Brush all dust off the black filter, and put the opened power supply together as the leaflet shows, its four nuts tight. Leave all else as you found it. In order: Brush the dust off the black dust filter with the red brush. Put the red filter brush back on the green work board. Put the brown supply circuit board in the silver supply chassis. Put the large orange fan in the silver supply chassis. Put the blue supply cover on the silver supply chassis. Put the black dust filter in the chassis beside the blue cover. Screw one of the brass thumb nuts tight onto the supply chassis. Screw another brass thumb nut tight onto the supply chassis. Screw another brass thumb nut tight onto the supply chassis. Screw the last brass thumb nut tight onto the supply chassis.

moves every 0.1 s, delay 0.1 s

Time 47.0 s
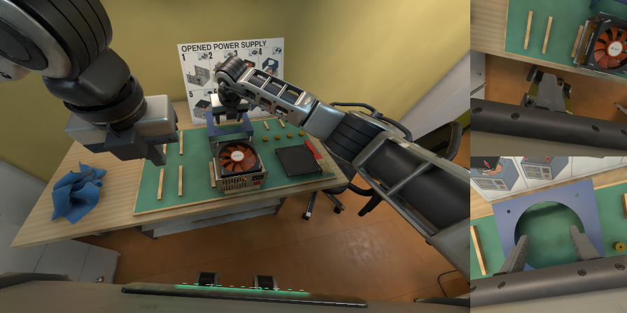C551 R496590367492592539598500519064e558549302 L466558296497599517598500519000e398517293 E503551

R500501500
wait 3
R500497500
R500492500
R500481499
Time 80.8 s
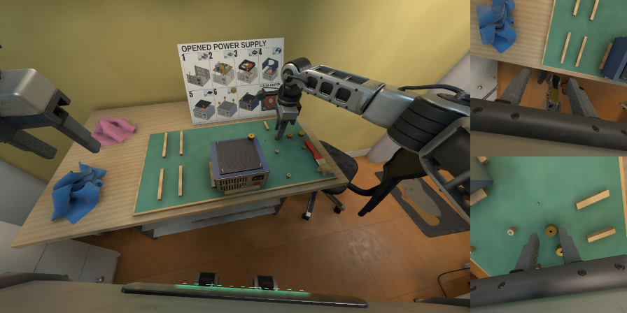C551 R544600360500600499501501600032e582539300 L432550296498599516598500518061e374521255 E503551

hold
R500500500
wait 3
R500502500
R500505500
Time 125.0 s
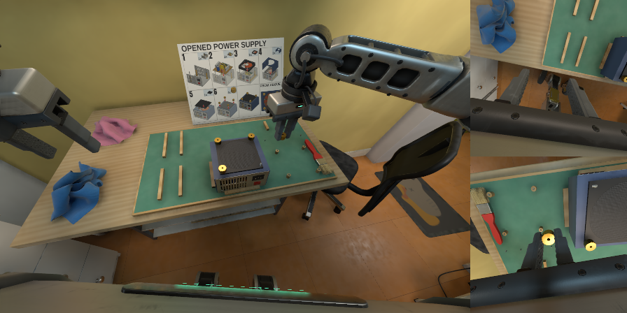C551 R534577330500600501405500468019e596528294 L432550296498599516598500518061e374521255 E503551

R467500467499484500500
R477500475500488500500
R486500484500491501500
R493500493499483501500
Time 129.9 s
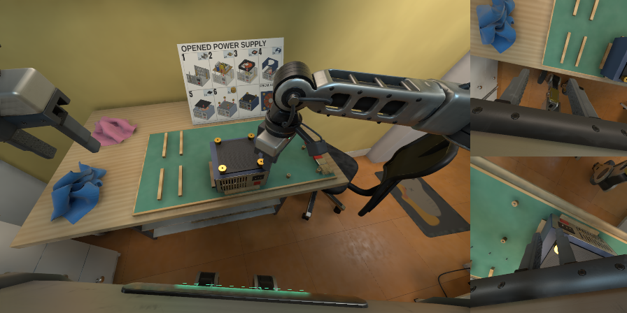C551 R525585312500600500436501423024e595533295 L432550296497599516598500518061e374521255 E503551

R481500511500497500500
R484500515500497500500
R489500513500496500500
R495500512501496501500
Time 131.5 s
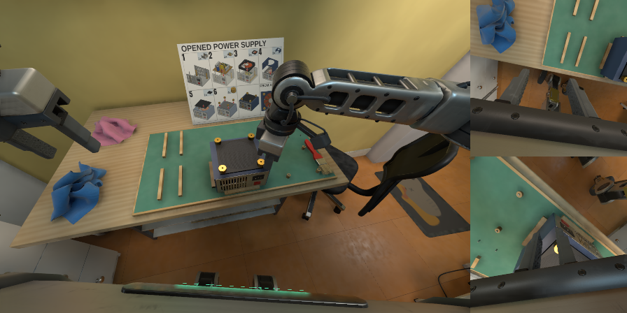C551 R525585314501600500454500411023e595532295 L432550296497599516598500518061e374521255 E503551

R482500504
R490500505
hold
hold
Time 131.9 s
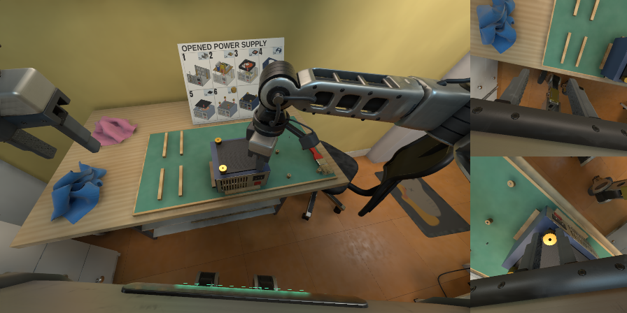C551 R520585314501600500457500410024e590533297 L432550296498599516598500518061e374521255 E503551

hold
R494500504
R489499508
R490499511
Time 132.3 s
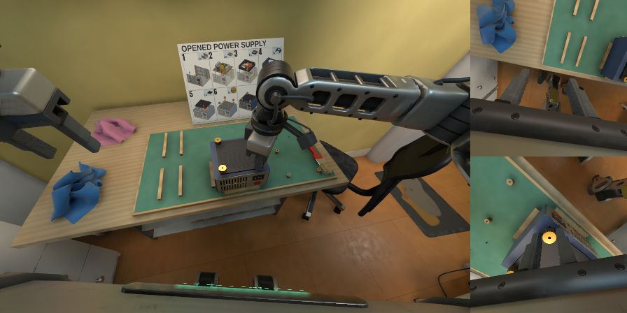C551 R519585314500600500457500410024e589533298 L432550296498599516598500518061e374521255 E503551

R497499513
R505500516
R511500518
R516500510
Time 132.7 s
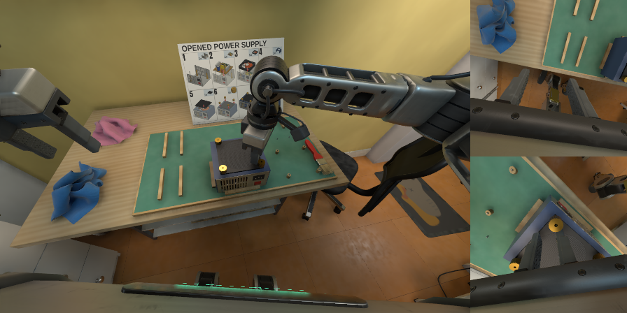C551 R518585320500600500457500410024e587533299 L432550296498599516598499518061e374521255 E503551

R519500499
R521499493
R520499491
R512500490
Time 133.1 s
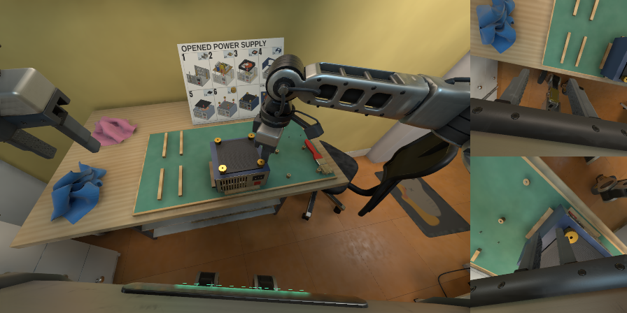C551 R525585320500600500457501410024e592532297 L432550296498599516598499518061e374521255 E503551

R503501487
R495500483
R489500482
R483500490
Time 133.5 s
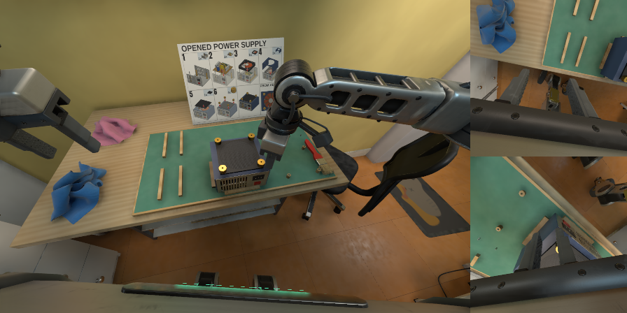C551 R526585314500600501457501410024e596532295 L432550296498599516598500518061e374521255 E503551

R481500501e484498509
R487500505e487495507
Re497498502
hold
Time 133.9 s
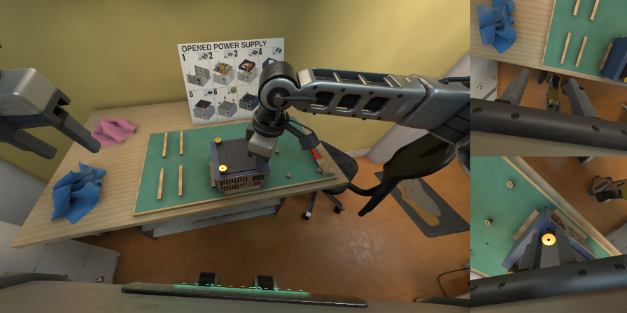C551 R520585313501600500457501410024e590532298 L432550296498599516598499518061e374521255 E503551

hold
hold
R499500500500500500476
R500500500
hold
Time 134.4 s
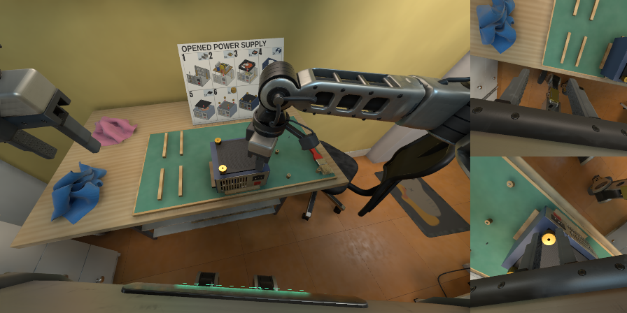C551 R520585313500600500457500410020e590532298 L432550296498599516598500518061e374521255 E503551

hold
hold
hold
R500500500500522500500
R500500500500544500500
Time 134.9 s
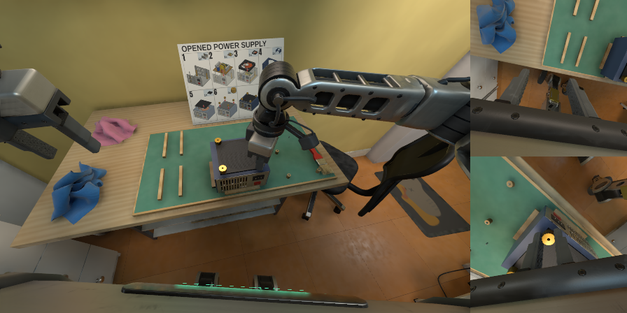C551 R520585313500600500454500411019e590532298 L432550296498599516598499518061e374521255 E503551

R500500500500554500500
R500500500500554500500
R500500500500555500500
R500500500500555500500
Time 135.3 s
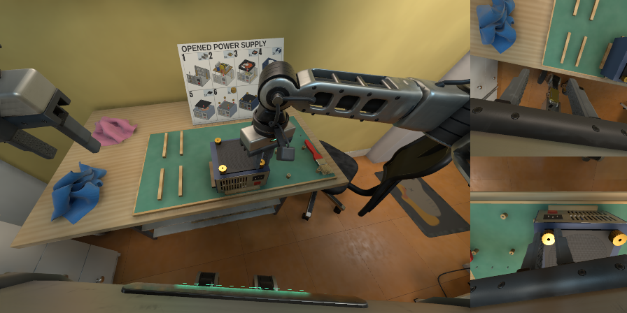C551 R520585313500600500405500469019e590533298 L432550296498599516598500518061e374521255 E503551

R500500500501555500500
R500500500501555500500
R500500500500555500500
R500500500500555500500
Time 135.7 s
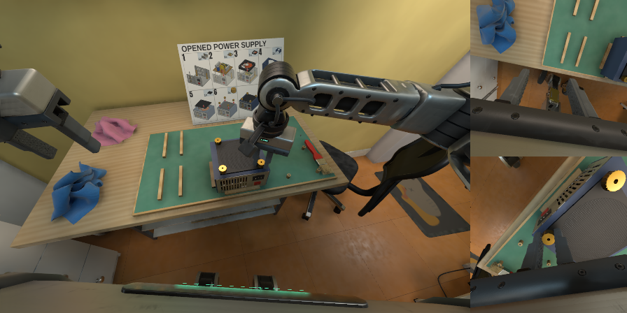C551 R520585313501600500411501547019e590535297 L432550296498599516598500518061e374521255 E503551

R500500500500555500500
R500500500500555500500
R500500500500555500500
R500500500500555500500
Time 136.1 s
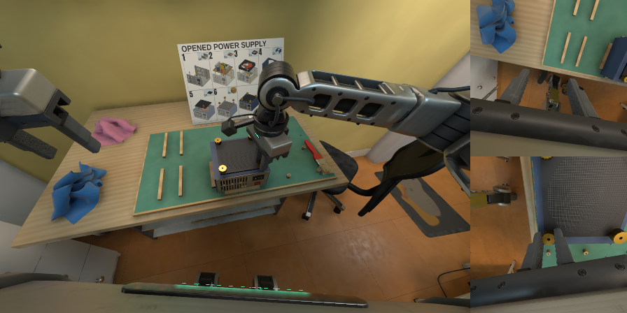C551 R520585313500600500472501596019e590536297 L432550296498599516598500518061e374521255 E503551

R500500500501554500500
R500500500501554500500
R500500500500555500500e500501500
R500500500500552500500
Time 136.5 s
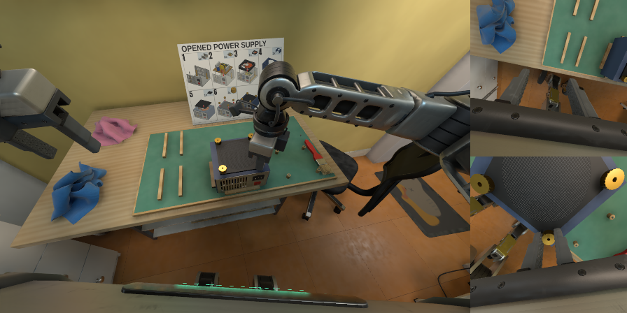C551 R520585313500600500549500587019e589538297 L432550296498599516598500518061e374521255 E503551

R500500500500533500500
hold
hold
R500500500500501500500
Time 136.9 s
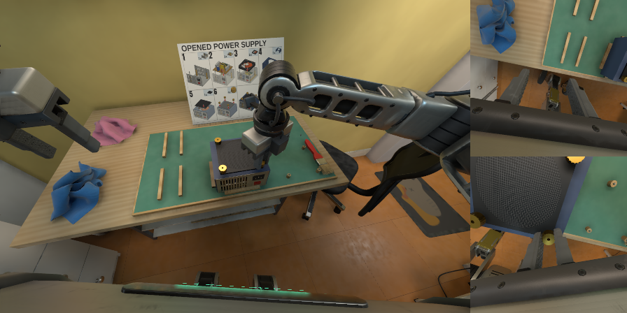C551 R520585313500600500578500562019e589538297 L432550296498599516598500518061e374521255 E503551

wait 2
R500500500500518500500
R500500500500535500500
R500500500500543500500
R500500500500543500500
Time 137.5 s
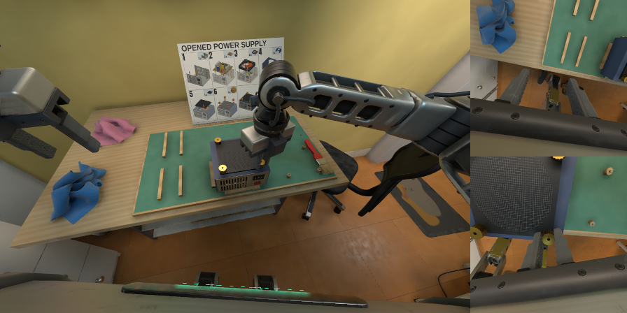C551 R520585313500600500591500542019e589539297 L432550296498599516598500518061e374521255 E503551

R500500500500544500500
R500500500500542500500
R500500500500527500500
hold
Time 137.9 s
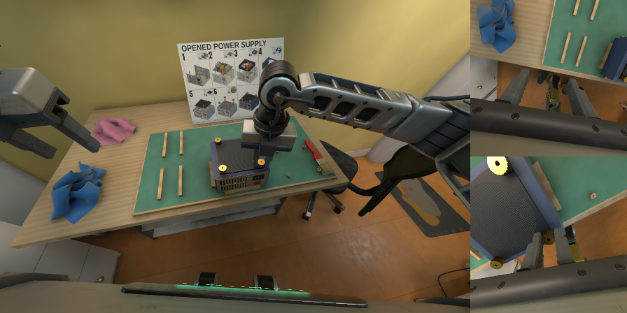C551 R520585313500600500598500482020e589540297 L432550296498599516598500518061e374521255 E503551

R500500500500502500500
hold
R500500500500503500500
R500500500500518500500
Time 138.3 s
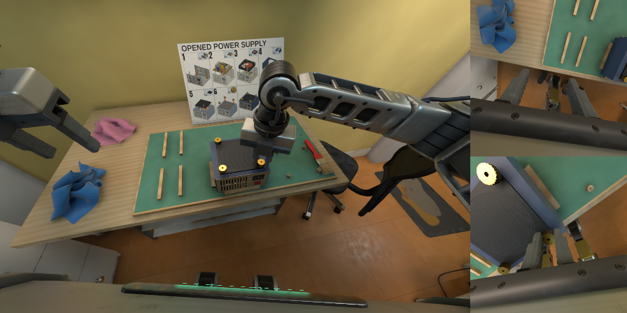C551 R520585313500600500596500473019e589541297 L432550296498599516598500518061e374521255 E503551

R500500500500534500500
R500500500500541500500
R500500500500543500500
R500500500500544500500
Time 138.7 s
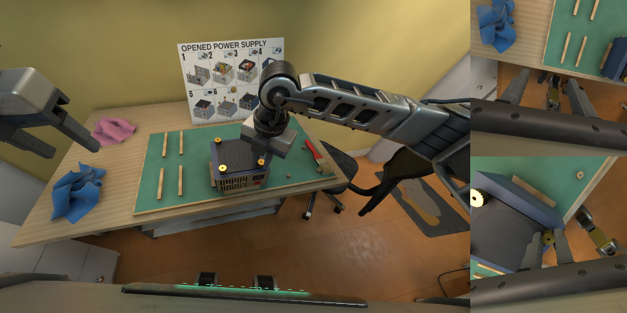C551 R520585313500600500583500445020e589542296 L432550296498599516598500518061e374521255 E503551

R500500500500541500500
R500500500500526500500
R500500500500511500500
hold
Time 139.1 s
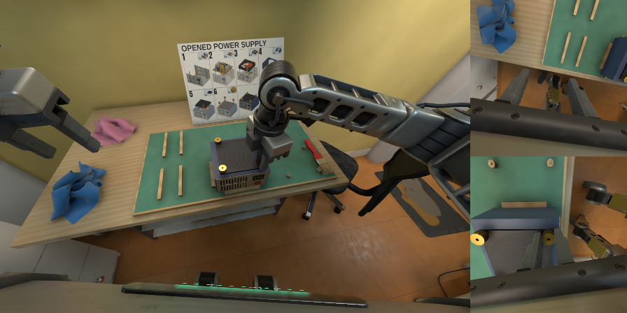C551 R520585313500600500537500407019e589544296 L432550296498599516598500518061e374521255 E503551

hold
R500500500500510500500
R500500500500517500500
R500500500500513500500
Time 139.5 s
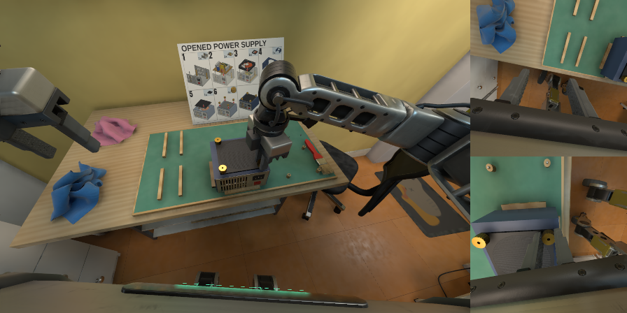C551 R520585313500600500534500406019e588544296 L432550296498599516598500518061e374521255 E503551

hold
R500500500500502500500
hold
hold
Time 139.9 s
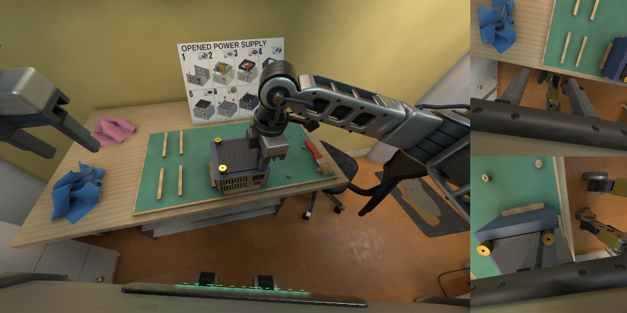C551 R520585313500600500520500402019e588544296 L432550296498599516598500518061e374521255 E503551

R500500500500500500513
hold
hold
hold
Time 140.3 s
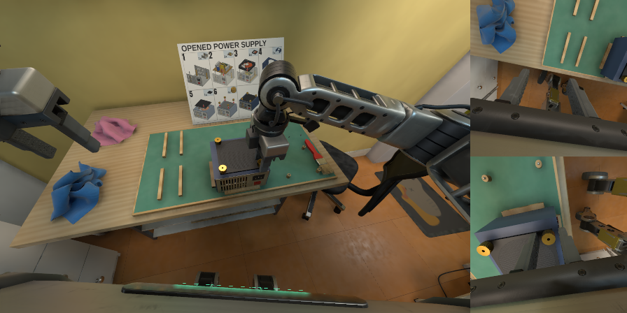C551 R520585313500600500520500402032e588544296 L432550296498599516598500518061e374521255 E503551

R500499500
R500496500
R501492500500500500509
R502485500e503485502
R506479500500500500515e507474502
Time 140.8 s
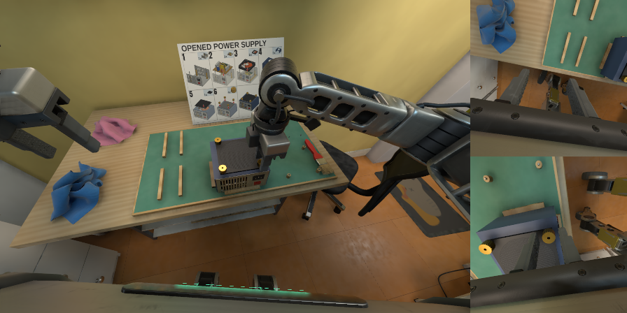C551 R520583313500600500520500402034e588543296 L432550296498599516598500518061e374521255 E503551

R514476500e516467498
R524477500500500500508e522473492
R533477501e530475485
R538479500500500500507e532477480 Le501497499
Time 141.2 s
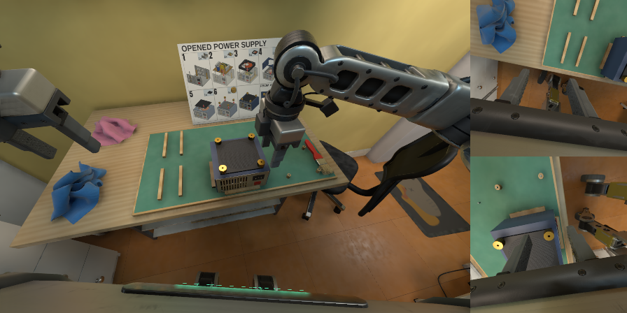C551 R526574313500600501520501402057e594532295 L432550296498599516598499518061e374521255 E503551

R538481500e530485479
R534483499e524491480
R526488499e517496485
R516492500e509497491
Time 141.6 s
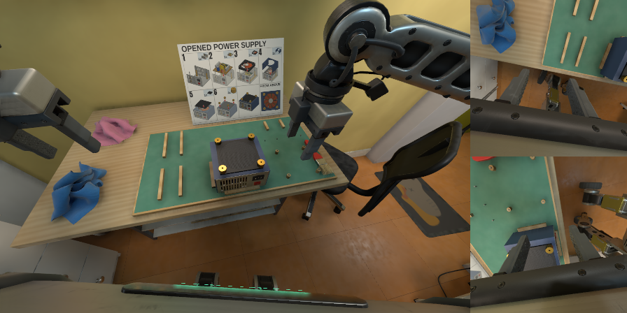C551 R539567313500600501520501402064e607525287 L432550296498599516598499518061e374521254 E503551

R507497500e504499496
R502500501500500500503e502498498
Re500499500
R500500500
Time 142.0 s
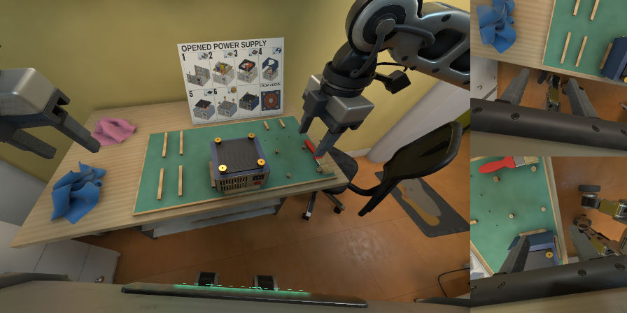C551 R545563313500600501520501402067e610524284 L432550296498599516598500518061e374520254 E503551

hold
hold
hold
hold
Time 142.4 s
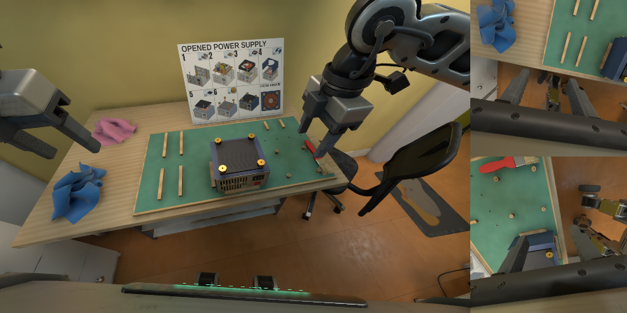C551 R545564313500600501520501402067e610524284 L432550296498599516598499518061e374521254 E503551

hold
hold
hold
hold
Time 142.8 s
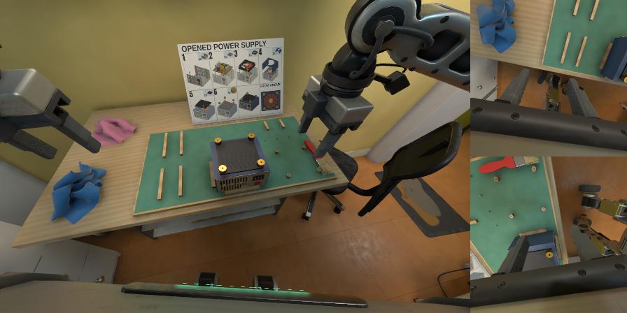C551 R545564313500600501520501402067e610524284 L432550296498599516598500518061e374521254 E503551

hold
hold
hold
hold
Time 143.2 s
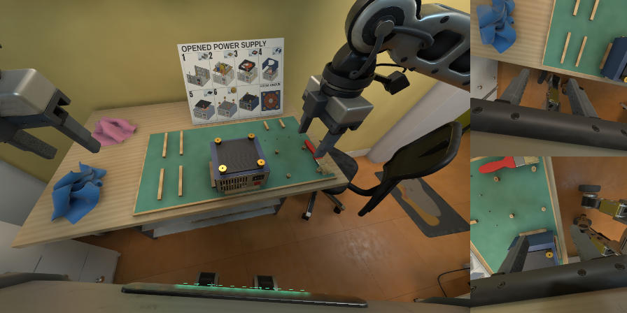C551 R545564313500600501520501402067e610524284 L432550296498599516598500518061e374521254 E503551

done
